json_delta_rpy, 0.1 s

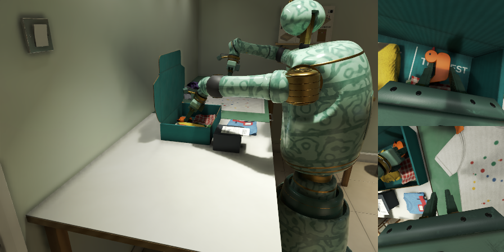R 507 -305 959, 11 28 -95, 21 -94 -25, 20. L 650 -64 803, 48 9 -87, 19 -98 0, 37. Base. Camera 91 1106 1266, 40 -84 -37, -91 -42 0

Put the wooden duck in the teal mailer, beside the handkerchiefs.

{"left": {"position": {"x": -0.3, "y": 0.2, "z": -0.9}, "grip": 0.48}}
